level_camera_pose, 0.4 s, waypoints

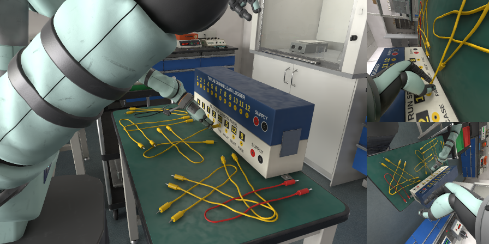R 117 6 504, 54 80 -26, -24 44 87, 8, tips 13 24 105, 13 54 105, 6 37 63. L 95 409 907, 61 75 26, -44 5 90, 0, tips 13 -32 104, 14 -47 105, 6 -37 59. Base. Camera 458, 0 39 92, 100 1 0
R529501376554580474476544587008t500500500i500500500m500500500 L524602477561575526456505590000t500500500i500500500m500500500 B500500500

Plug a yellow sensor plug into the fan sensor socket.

Rm500501499 L524602477559576525456505590000t500496499i501504498m500500497
